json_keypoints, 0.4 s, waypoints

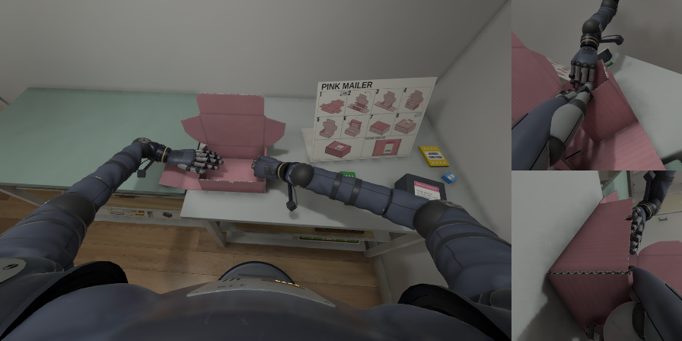R 519 -3 827, 64 5 -77, 0 100 6, 9, tips 11 33 124, 21 57 124, 4 57 124, -12 57 121, -27 58 109. L 490 238 810, -8 -47 -88, -6 88 -47, 27, tips 50 -105 74, 26 -141 100, 4 -153 102, -17 -145 97, -40 -123 85. Base. Head 4 58. Camera 111 1 1459, 53 4 -84, 6 -100 0
{"right": {"points": [441.6, -8.3, 919.0, 518.6, -17.2, 826.3, 518.6, 11.8, 828.0], "thumb": [11.4, 32.9, 124.1], "index": [20.8, 56.6, 123.9], "middle": [4.3, 57.2, 124.4], "ring": [-12.2, 57.2, 121.3], "little": [-27.1, 57.9, 109.0]}, "left": {"points": [499.1, 294.9, 915.6, 488.2, 259.0, 799.3, 490.9, 217.8, 821.1], "thumb": [50.3, -105.4, 74.4], "index": [26.4, -140.9, 100.3], "middle": [4.2, -153.2, 101.7], "ring": [-17.5, -144.8, 97.1], "little": [-39.6, -122.8, 85.4]}, "base": [0.0, 0.0, 0.000], "head": [0.063, 1.011]}

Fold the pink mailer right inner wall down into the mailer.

{"right": {"points": [442.0, -7.6, 899.3, 521.9, -12.6, 809.4, 521.8, 7.5, 810.4], "thumb": [15.4, 39.6, 122.0], "index": [20.8, 58.0, 124.0], "middle": [4.3, 58.2, 124.4], "ring": [-12.2, 57.1, 121.4], "little": [-27.0, 57.8, 108.9]}, "left": {"points": [497.2, 295.3, 898.1, 486.5, 263.6, 780.2, 489.2, 219.1, 802.4], "thumb": [51.3, -100.6, 81.1], "index": [26.4, -140.0, 100.2], "middle": [3.9, -153.0, 101.5], "little": [-39.6, -122.4, 85.9]}, "head": [0.060, 1.009]}
